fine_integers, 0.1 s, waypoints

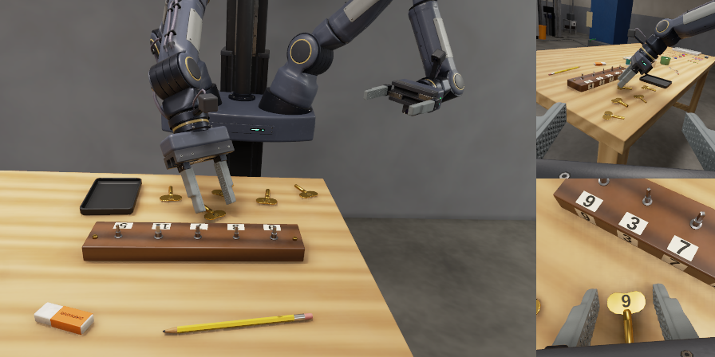R 712 1 30, 44 36 -82, 65 -76 0, 50. L 429 352 156, 62 -78 -7, -78 -63 5, 110. Camera 1334 72 356, -91 2 -41, 0 100 7
71186,53,3010,-26480,-9720,-8292,5019,42876,35166,15553,17615,-7912,16019,11000

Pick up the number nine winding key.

71205,60,2722,-26333,-9708,-8330,5019,42841,35140,15555,17616,-7925,16028,11000
